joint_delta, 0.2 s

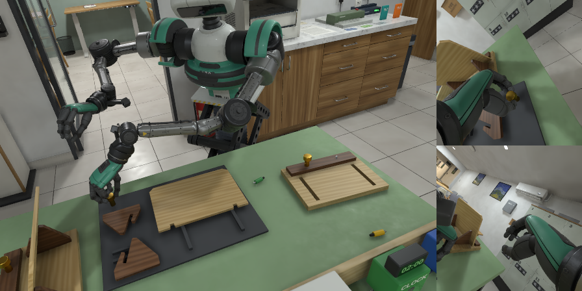R joints 86 73 -91 123 -21 -47 104, 614 -230 210, 78 7 -62, 62 5 78, 17, tips 15 31 124, 24 62 125, 7 63 125, -10 40 66, -21 39 59. L joints 69 -1 -52 58 34 -64 13, 652 -85 46, 0 1 -100, -85 53 0, 19, tips 15 -30 124, 23 -64 126, 6 -64 125, -10 -40 59, -21 -40 54. Torso joints 193. Base. Camera 1088 578 665, -72 -42 -55, -46 88 -8

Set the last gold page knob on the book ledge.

R500500500500500500500499t500500500m500500500r500500500l500500500 L506501503507502489501485t501486496i499509498m500507497r500499498l500500499 B500500500
